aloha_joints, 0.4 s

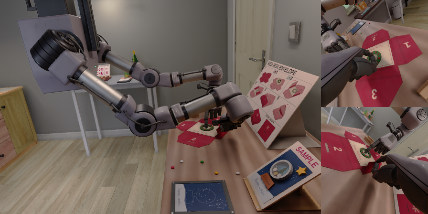R joints 38 0 69 49 -93 -78, 610 -122 24, 12 21 -97, 8 97 22, 0, tips 33 78 95, 27 117 118, 5 40 64, -11 38 59, -27 36 55. L joints 51 -13 44 25 -103 -96, 587 64 15, -1 7 -100, 36 93 6, 0, tips 33 -78 94, 26 -109 122, 5 -40 64, -11 -37 59, -27 -36 55. Torso joints 490. Base. Camera 315 -911 456, 3 94 -33, 99 -7 -10
[0.897, -0.226, 0.765, 0.439, -1.797, -1.670, 0.00, 0.033, -0.078, 0.094, 0.026, -0.109, 0.122, 0.005, -0.040, 0.064, -0.011, -0.037, 0.059, -0.027, -0.036, 0.055, 0.655, 0.001, 1.202, 0.851, -1.617, -1.362, 0.00, 0.033, 0.078, 0.095, 0.027, 0.117, 0.118, 0.005, 0.040, 0.064, -0.011, 0.038, 0.059, -0.027, 0.036, 0.055, 0.490, 0.000, 0.000, 0.000]

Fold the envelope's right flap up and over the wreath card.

[0.864, -0.242, 0.788, 0.362, -1.777, -1.673, 0.00, 0.033, -0.078, 0.094, 0.024, -0.087, 0.126, 0.005, -0.040, 0.064, -0.011, -0.037, 0.059, -0.027, -0.037, 0.055, 0.635, -0.008, 1.208, 0.828, -1.602, -1.366, 0.00, 0.033, 0.078, 0.095, 0.026, 0.105, 0.123, 0.005, 0.040, 0.064, -0.011, 0.038, 0.059, -0.027, 0.036, 0.055, 0.489, 0.000, 0.000, 0.000]
